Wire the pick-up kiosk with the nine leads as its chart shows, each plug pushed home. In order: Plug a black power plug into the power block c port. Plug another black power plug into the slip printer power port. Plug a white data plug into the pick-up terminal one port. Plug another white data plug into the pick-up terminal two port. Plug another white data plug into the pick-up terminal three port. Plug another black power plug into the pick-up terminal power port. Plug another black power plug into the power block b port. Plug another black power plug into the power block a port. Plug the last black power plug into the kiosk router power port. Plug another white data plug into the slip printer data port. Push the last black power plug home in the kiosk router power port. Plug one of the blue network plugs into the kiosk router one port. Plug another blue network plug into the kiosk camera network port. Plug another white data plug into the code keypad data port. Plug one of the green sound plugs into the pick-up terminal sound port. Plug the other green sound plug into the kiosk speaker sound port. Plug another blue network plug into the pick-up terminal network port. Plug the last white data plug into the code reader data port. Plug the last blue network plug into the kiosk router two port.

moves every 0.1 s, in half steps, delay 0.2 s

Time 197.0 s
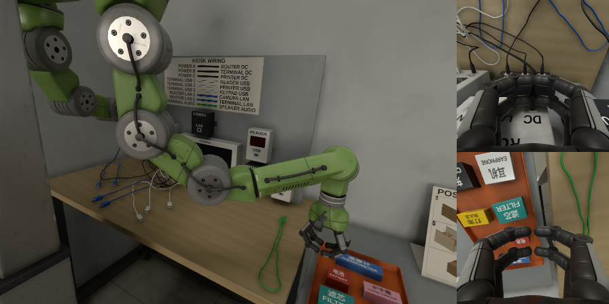C516 R572603380503600504422500563003t519491631i518510630m482509631r482491630e494552372 L396573553501600500412500548000t519506629i518496629m482490629r482510629e383529480

hold
hold
hold
L504496509t500483487i500525480m500527480r500473480
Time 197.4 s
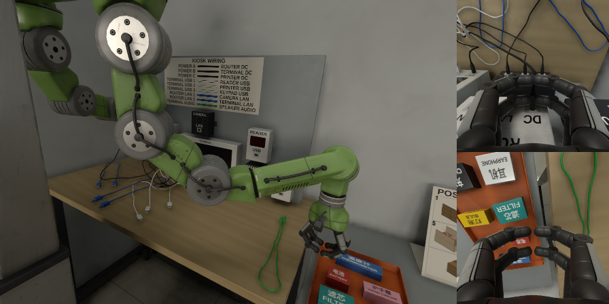C516 R572603380503600504422500563003t519491631i518510630m482509631r482491630e494552372 L396573553501600500412500548000t519506629i518496629m482490629r482510629e383529480

L500498502t500494494i500512491m500515491r500485491
L500498500t500507500i500494500m500499499r500501499
Lt500512502i500487502m500492501r500507501
L500500502t500513502i500484502m500491501r500507501
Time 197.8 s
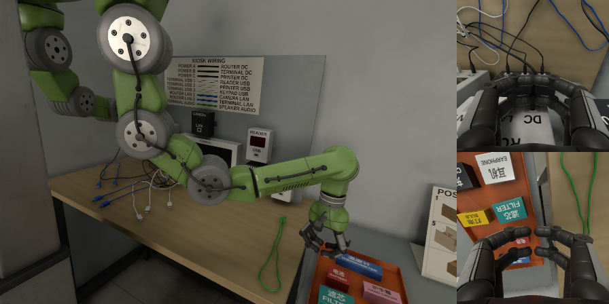C516 R572603380503600504422500563003t519491631i518510630m482509631r482491630e495552372 L396572553501600501412500548000t519507629i518496628m482490629r482512630e383530479

Lt499511502i500489502m500491502r500506501
Lt499507501i500496501m500497501
L498496498t499505501r500500501
L495486497t500503501m500502500r500499500
